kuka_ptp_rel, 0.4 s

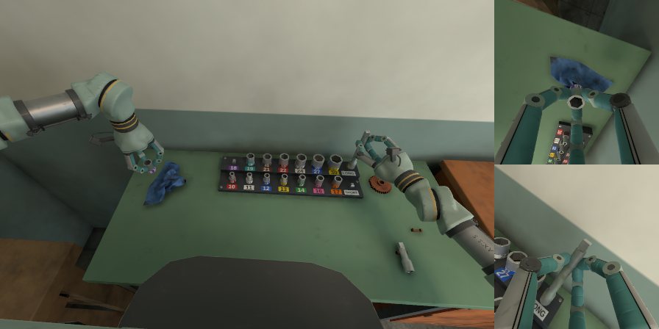R joints 13 53 -27 99 -154 2 -65, 604 -324 162, 92 38 -9, 38 -93 1, 6, tips 0 -19 145, 4 6 142, -6 5 141. L joints 84 53 -95 94 -124 97 60, 512 329 127, 0 0 -100, 68 73 0, 19, tips 0 17 145, 15 -9 146, -16 -9 145. Torso joints 474. Base. Camera 103 4 645, 63 4 -77, 6 -100 0

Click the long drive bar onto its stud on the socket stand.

R: PTP_REL {A1 0.36, A2 -0.01, A3 -0.74, A4 -1.33, A5 3.22, A6 -2.33, A7 -2.07}
R: GRIP(39.7)
L: PTP_REL {A1 0.01, A2 0.04, A3 0.00, A4 0.11, A5 -0.03, A6 0.01, A7 0.07}
L: GRIP(4.1)
